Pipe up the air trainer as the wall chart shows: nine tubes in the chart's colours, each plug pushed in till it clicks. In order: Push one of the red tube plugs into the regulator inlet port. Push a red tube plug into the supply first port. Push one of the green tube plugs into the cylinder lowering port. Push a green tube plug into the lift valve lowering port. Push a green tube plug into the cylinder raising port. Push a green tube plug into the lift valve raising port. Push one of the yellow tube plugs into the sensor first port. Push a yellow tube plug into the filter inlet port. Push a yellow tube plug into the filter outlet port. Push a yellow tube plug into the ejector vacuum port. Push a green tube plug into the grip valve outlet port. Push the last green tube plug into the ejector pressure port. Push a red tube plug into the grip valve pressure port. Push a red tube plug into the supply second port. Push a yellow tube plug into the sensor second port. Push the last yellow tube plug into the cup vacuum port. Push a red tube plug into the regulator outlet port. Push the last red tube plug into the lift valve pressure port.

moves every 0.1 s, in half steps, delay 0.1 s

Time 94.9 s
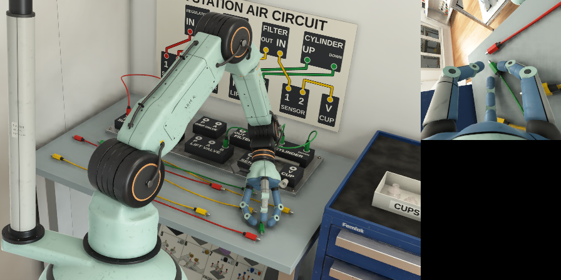C529 R544725555498558418502582557029t500478646i519511647m480511647e513616575

R501514498m505498500
R500514500t500504500i496500500m505500500
Rt500504500i496501501m505501501
Rt500504500i496503501m505502501
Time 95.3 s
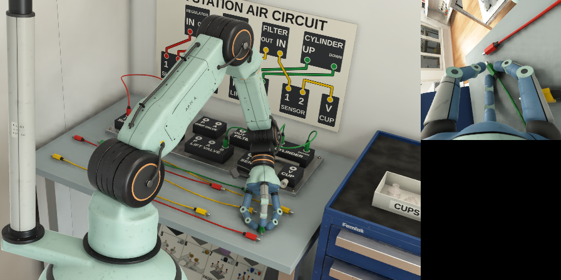C529 R544727555499557418502582557017t500482646i516504645m485503645e514617576

Rt500504500i496503501
Rt500504500i500506501m500505501
Rt500504500
Rt500505500
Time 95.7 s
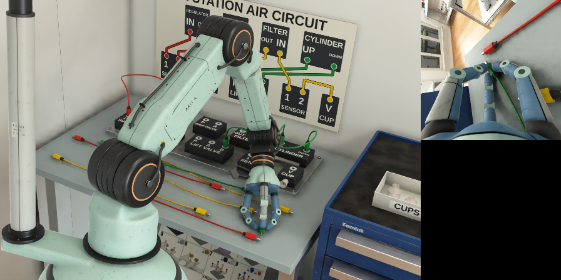C529 R544728555499557418502582557012t500486646i514503646m487502646e514617576

Rt500505500
Rt500504498i493502499m507501498
Rt500513492i482495491m519494490
Rt500521486i472489481m529488480
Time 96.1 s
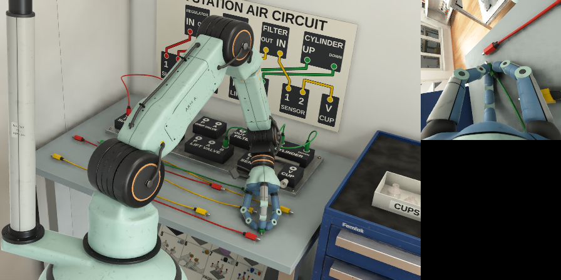C529 R544728555499557418502582557008t500490646i513503645m488502645e514617576

Rt500522484i471488478m530487477
Rt500521486i473491481m527491480
Rt500520487
Rt500519488
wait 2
R502492501
R501474506
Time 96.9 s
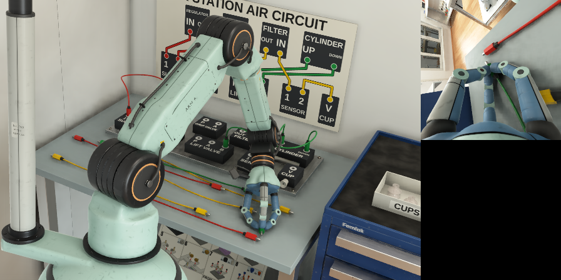C529 R544727554499557418502582557003t500493644i511501644m490500644e514616576

R503448521506498495500t500518488m527489479
R502432543512496486500
R498430571518500474500
R490440593523508460500
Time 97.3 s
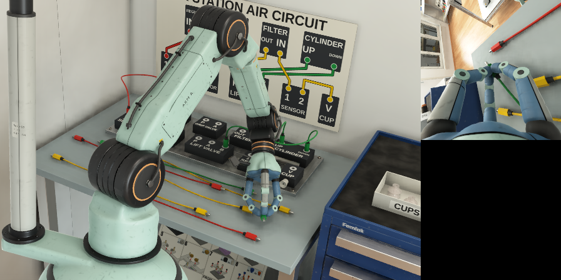C529 R545717559503561421505579561002t500495643i511502644m490502645e508609573

R481446599523516453500
R473454593522522450500
R470464583523528453500
R468466580523532453500
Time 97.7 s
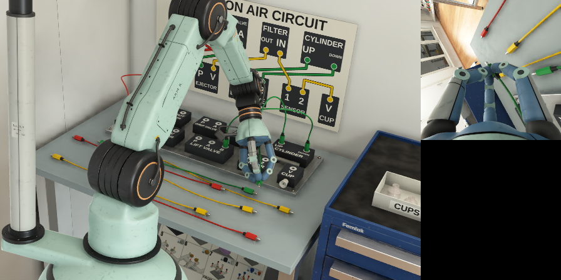C529 R541706580518571431536560571002t500495643i511502644m490502645e497601571

R467472574523532453500
R463476572523534453500
R463478569523534455500
R464482567525534456500
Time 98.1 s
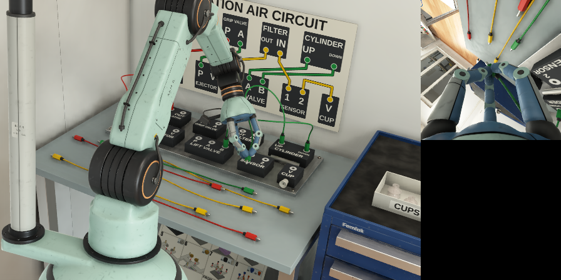C529 R533699599529574440573523564002t500495643i511502644m490502645e487599574

R465484566526534458500
R462488566526536458500
R462492566529536457500
R463496565529536457500
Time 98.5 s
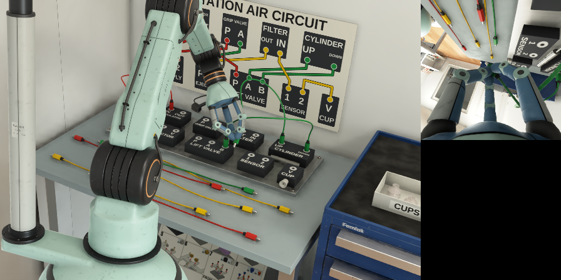C529 R526695612537575445588491547002t500495643i511502644m490502645e483601577

R464498563530536460500
R466504564531534461500
R468510565533534462500
R469516563535536463500
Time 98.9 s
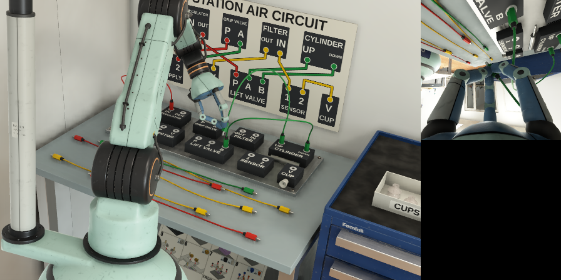C529 R517695628548574452587451511002t500495643i511502644m490502645e476607585

R472522559535534466500
R475528558535532466500
R482538548532528471500
R488546535526522476500
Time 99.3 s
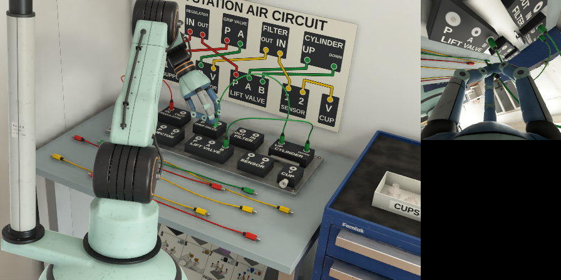C529 R511700641555572458570433476002t500495643i511502644m490502645e472616592

R496542517516512487500
R502532504
R505518496
R502510497
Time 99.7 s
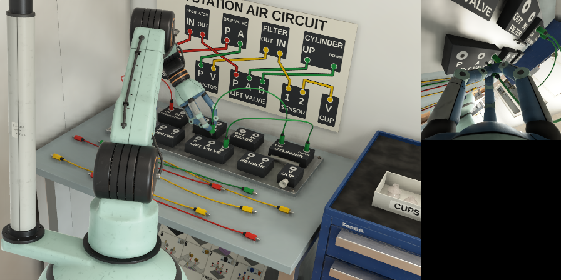C529 R511709645557572460562431464002t500495643i511502644m490502645e472620595

hold
R500502500
hold
hold
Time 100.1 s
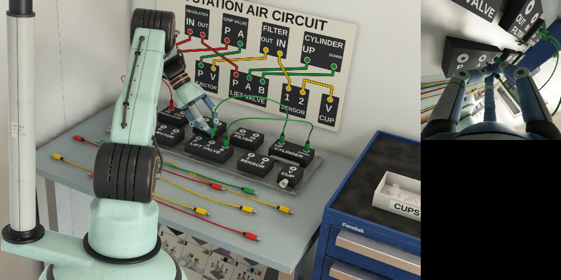C529 R511709644557572461562431464002t500495643i511502644m490502645e472620595

hold
hold
hold
hold
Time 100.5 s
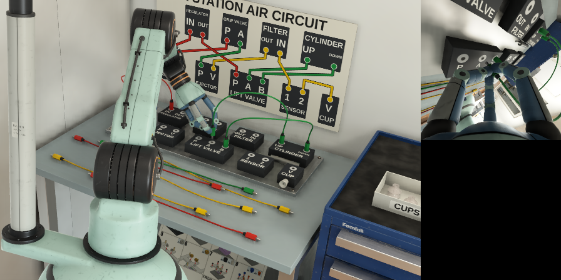C529 R511709644557572461562431464002t500495643i511502644m490502645e472620595

R500506500503506499500
R498514499507508500500
R498516499506506499500
R500512500503502499500
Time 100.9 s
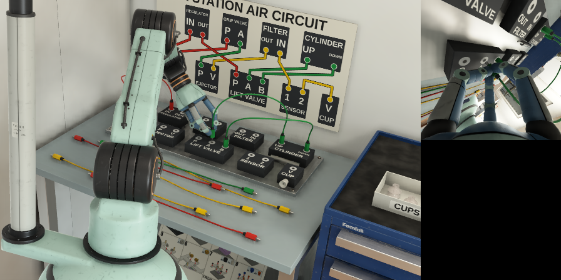C529 R511712644556573461561432459002t500495643i511502644m490502645e472621595

R500512500
R501512498
hold
R500504500
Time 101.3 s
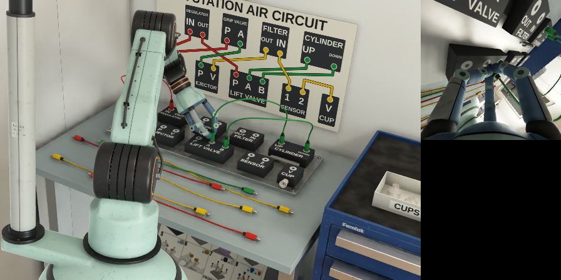C529 R511713644556573461561432459001t500496643i511503644m490502645e472622595

hold
hold
hold
R500508500
R500514500
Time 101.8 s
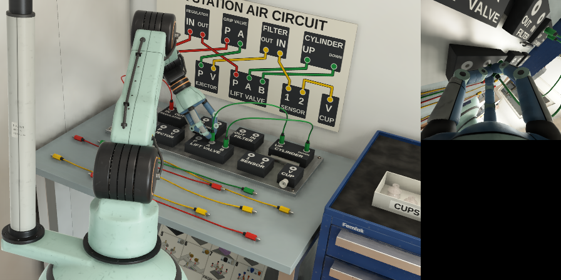C529 R511713644556573461560432459001t500496643i511503644m490502645e472622595

R499516502
R499518502
R500520500
R500520500t500513490i473486479m528486478
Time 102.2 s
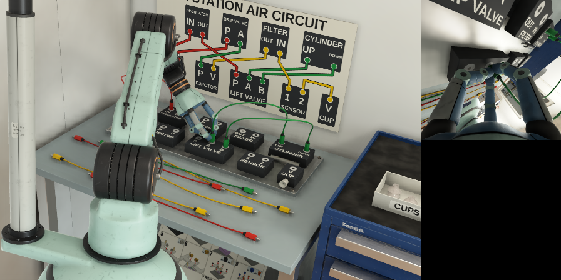C529 R511716644556573461560432459000t500498642i511505645m490504645e472623596

hold
R500512500
Rt500512491
hold
R500510500i474486480m527486479
R500504500t500504496i481490486m520490486
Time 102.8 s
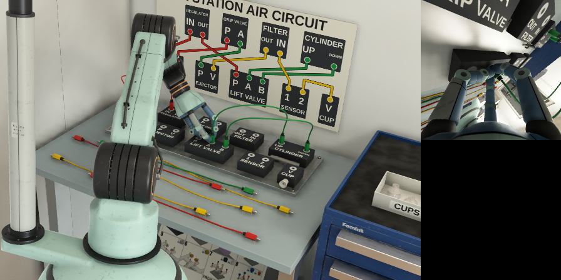C529 R511716644556573461560431459000t500499641i511505645m490504645e472624597

R500500500t500490502i496499496m504499496
R500496500t500481505i507506501m492506501
R499494502t500481505i509508502m490508502
R499494502t500487504i509509503m489510503
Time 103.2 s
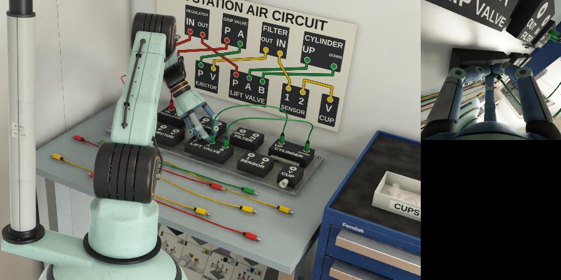C529 R511715644556573461560432459015t500487643i515508645m485507645e472623596

Rt500489504i506505502m494506502
Rt500489504i502501501m498502501
Rt500488504i500499500m501499500
R497500501t500487505i499499500
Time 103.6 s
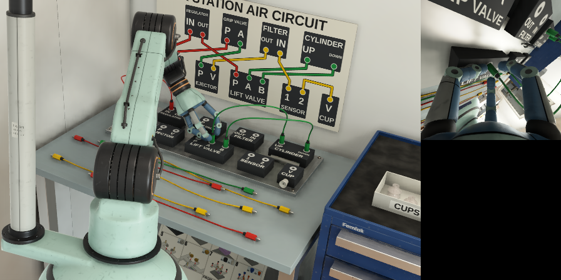C529 R511715644556573461561432459026t500484644i520512647m480512647e472623596

R490492508t500486505
R479478517t500486505
R461454529t500488503
R450432534497498501500t500496501
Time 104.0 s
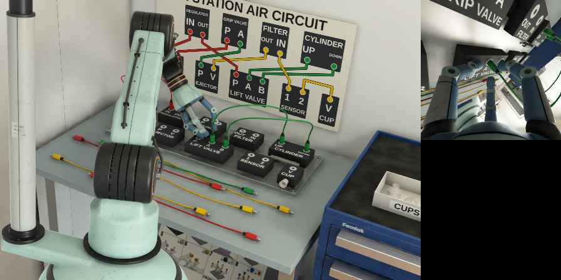C529 R506709648556573461561432459034t500470649i519511647m481511647e470622596

R454430517486482507500t500505498
R470446491473466515500t500508498
R486464471465458520500t500507498
R499480458462454520500t500504499
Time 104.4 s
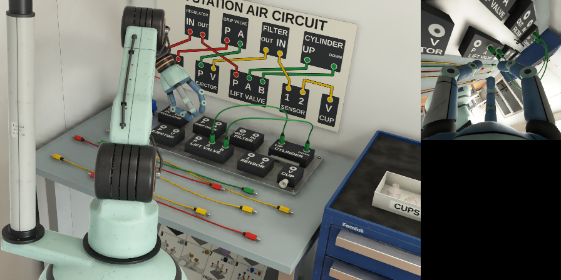C529 R499698648557572461571433480030t500475647i519511647m481511647e466619594

R509490455462456520500
R511494452461456522500
R513498449460456523500
R516502448463456523500
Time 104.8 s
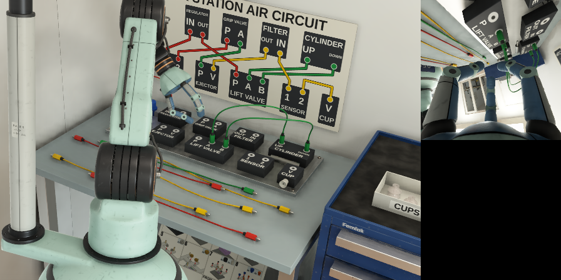C529 R501696638560570460580446525029t500478647i519511647m481511647e466611588

R517504446461456522500
R517504446461456522500
R519506447461456522500
R519508447461456522500
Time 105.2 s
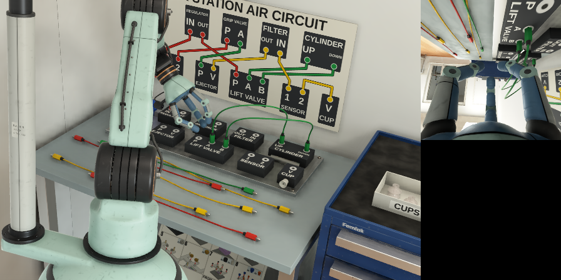C529 R505697626562568461571472564029t500478647i519511647m481511647e468603582

R519510447461458522500
R520510446459458521500
R520512446459456521500
R519512447460456519500
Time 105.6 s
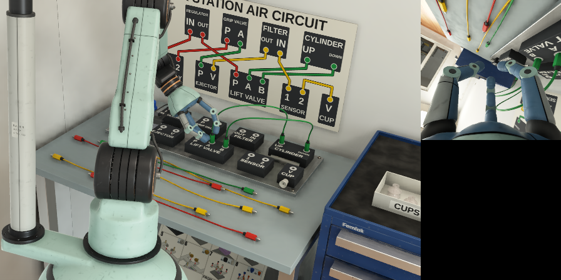C529 R509699614565566461547505588029t500478647i519511647m481511647e469598577

R520512446458458520500
R520514446458458520500
R519516447458458520500
R519516447458458520500
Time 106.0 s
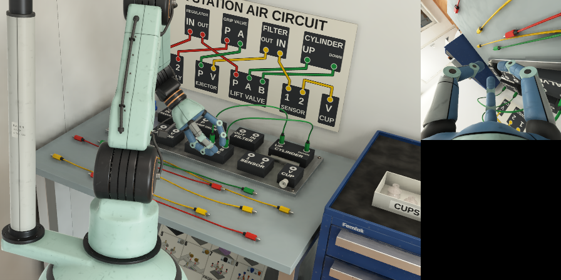C529 R515702601568563463509543590029t500478647i519511647m481511647e471594572

R519518447456460518500
R520520449456458518500
R520522449457460517500
R522524447457460517500
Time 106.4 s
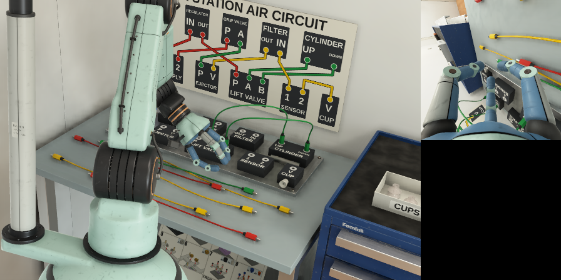C529 R519706591571561464479567572029t500478647i519511647m481511647e472593571

R522528450457460517500
R524534451457462517500
R526540455461466515500
R526542462469474510500
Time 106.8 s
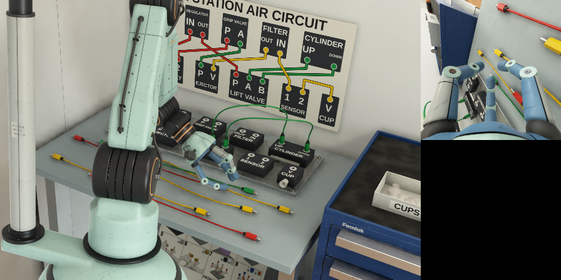C529 R525714579575558467452581533029t500478647i519511647m481511647e476596573

R522538474484486506500
R516532487
R509518494
R503506499500500500500
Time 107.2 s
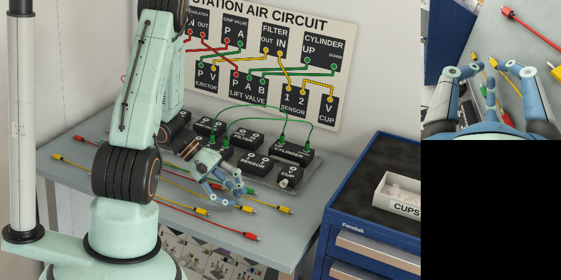C529 R529721576575557467448582524029t500478647i519511647m481511647e479601578

R500502500
hold
hold
hold
R513506495501498503500
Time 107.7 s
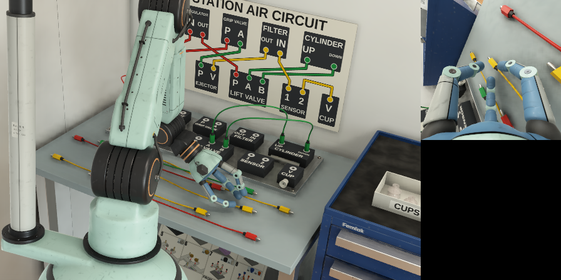C529 R529721576575557467448582524029t500478647i519511647m481511647e479601578

R524512490502496504500
R524516490
R518518491501498503500
R511518495
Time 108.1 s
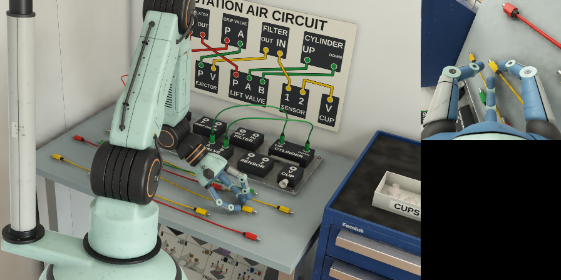C529 R533724574575559469446581523029t500478647i519511647m481511647e482602578

R507516497t500505500i496498500m504497500
R503512499
R500512500t500505500i496499501m504499501
Rt500505500i496500501m505500501
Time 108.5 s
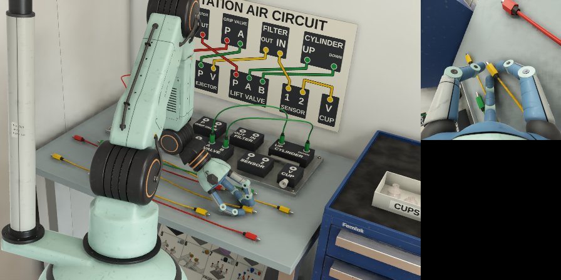C529 R534727573574559469445581523021t500481647i517507646m483507646e484604580

Rt500501499i499503500m502503500
Rt500508497i491499496m510499496
Rt500515492i481493489m520493489
Rt500523487i472488481m528488480
